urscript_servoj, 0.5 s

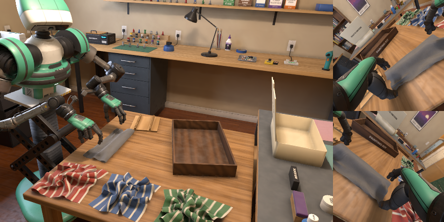R joints -8 25 -8 140 8 -72 20, 417 -181 814, 16 2 -99, 98 10 17, 73, tips 15 3 124, 24 91 126, 6 91 125, -10 40 66, -22 39 59. L joints 50 39 -75 131 6 -87 74, 415 31 814, 16 -3 -99, -98 10 -16, 72, tips 15 -3 124, 24 -90 125, 6 -91 125, -10 -41 65, -22 -39 59. Torso joints 216. Base. Camera 1040 -1003 1425, -29 86 -42, 94 34 4
servoj([-0.1354, 0.4385, -0.1463, 2.4437, 0.1391, -1.2591, 0.3481]) # right
rq_move(61) # right
set_thumb([0.015, 0.003, 0.124]) # right
set_index([0.024, 0.091, 0.126]) # right
set_middle([0.006, 0.091, 0.125]) # right
set_ring([-0.010, 0.040, 0.066]) # right
set_little([-0.022, 0.039, 0.059]) # right
servoj([0.8765, 0.6816, -1.3012, 2.2886, 0.1026, -1.5253, 1.2988]) # left
rq_move(63) # left
set_thumb([0.015, -0.003, 0.124]) # left
set_index([0.024, -0.090, 0.125]) # left
set_middle([0.006, -0.091, 0.125]) # left
set_ring([-0.010, -0.041, 0.065]) # left
set_little([-0.022, -0.039, 0.059]) # left
set_torso([0.216])
set_base([0.000, 0.000, 0.0000])

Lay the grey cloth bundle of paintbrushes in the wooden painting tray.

servoj([0.0538, 0.4230, -0.1653, 2.3872, 0.2203, -1.4536, 0.3326]) # right
rq_move(62) # right
set_index([0.024, 0.090, 0.125]) # right
set_middle([0.006, 0.090, 0.125]) # right
set_little([-0.021, 0.039, 0.059]) # right
servoj([0.9354, 0.6456, -1.2151, 2.2333, 0.2762, -1.5581, 1.2224]) # left
rq_move(62) # left
set_thumb([0.015, -0.004, 0.125]) # left
set_middle([0.006, -0.090, 0.125]) # left
set_little([-0.021, -0.040, 0.058]) # left
set_base([0.000, 0.000, -0.0002])
